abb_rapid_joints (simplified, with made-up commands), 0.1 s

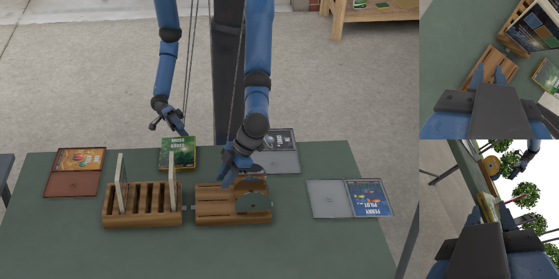R joints -16 -23 77 -56 52 -32, 327 8 23, 54 84 0, 22 -15 96, 44. L joints 23 36 72 26 -97 -51, 661 361 178, 32 -34 -89, -56 -82 11, 26. Torso joints 703. Base. Camera 1722 910 1303, -68 -38 -63, -47 88 -2
T_ROB_R: MoveAbsJ [-16.3,-22.7,77.1,-55.8,52.2,-32.0], v10, fine, tool0;
T_ROB_R: g_MoveTo 44.0;
T_ROB_L: MoveAbsJ [23.4,35.7,72.1,26.2,-97.0,-50.8], v10, fine, tool0;
T_ROB_L: g_MoveTo 26.0;
Set_torso [702.8];
Set_base [0.0,0.0,0.0];

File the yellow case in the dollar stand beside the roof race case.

T_ROB_R: MoveAbsJ [-9.2,-21.0,74.2,-61.6,57.4,-38.8], v300, fine, tool0;
T_ROB_L: MoveAbsJ [23.4,35.7,72.2,26.2,-97.0,-50.7], v10, fine, tool0;
Set_base [-0.1,0.0,0.0];
